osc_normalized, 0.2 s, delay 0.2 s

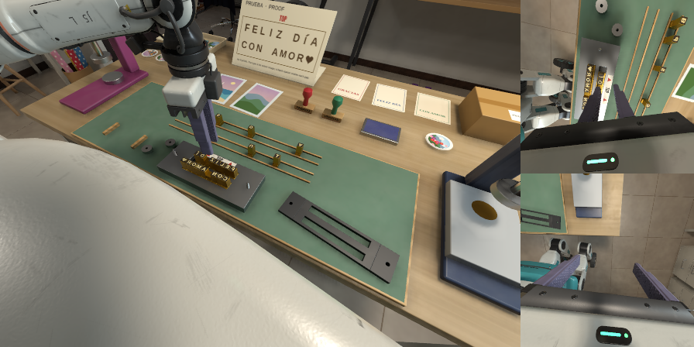R 270 -336 1039, 0 0 -100, 0 -100 0, 128. L 344 332 840, -1 0 -100, 89 45 -1, 30. Base. Head 35 53. Camera 131 43 1178, 49 35 -80, 58 -82 0

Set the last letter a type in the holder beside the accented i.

[0.000, 0.000, 0.000, 0.000, 0.000, 0.000, -1.00, 0.097, -0.110, 0.004, -0.012, -0.003, 0.492, 0.53, 0.000, 0.000, 0.000, 0.000, 0.000]
